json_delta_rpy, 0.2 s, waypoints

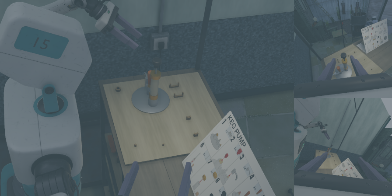R 318 -332 1323, 48 87 -13, 85 -43 31, 128. L 420 356 1199, 73 -32 -60, -41 -91 0, 60. Base. Camera 72 -948 2212, 21 68 -70, 97 -25 6

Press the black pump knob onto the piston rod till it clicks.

{"right": {"position": {"x": 0.2, "y": -0.1, "z": -0.2}}, "left": {"position": {"x": -1.4, "y": 0.0, "z": 2.0}, "rotation": {"roll": 0.0, "pitch": 0.2, "yaw": -0.1}}}
